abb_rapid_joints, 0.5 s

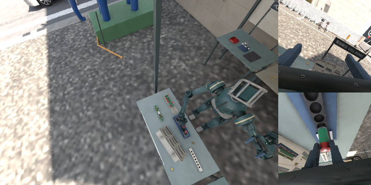R joints 61 17 -72 66 88 -63 -52, 537 19 99, -1 56 -83, -100 -2 0, 25. L joints 33 77 47 134 76 -93 -130, 316 400 646, 99 8 -7, 9 -96 28, 110. Torso joints 463. Base. Camera 1011 118 1743, -7 -45 -89, -92 37 -12
T_ROB_R: MoveAbsJ [61.3,16.7,-72.1,66.1,87.8,-63.4,-52.4], vmax, fine, tool0;
T_ROB_R: g_MoveTo 25.0;
T_ROB_L: MoveAbsJ [33.1,77.3,47.1,133.6,76.4,-93.1,-129.7], vmax, fine, tool0;
T_ROB_L: g_MoveTo 110.0;
Set_torso [463.4];
Set_base [0.0,0.0,0.0];

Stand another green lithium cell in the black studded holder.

T_ROB_R: MoveAbsJ [60.6,16.5,-71.7,65.3,88.1,-62.6,-52.5], vmax, fine, tool0;
T_ROB_R: g_MoveTo 16.1;
T_ROB_L: MoveAbsJ [33.1,77.3,47.2,133.6,76.4,-93.1,-129.7], vmax, fine, tool0;
Set_base [0.1,0.0,0.0];
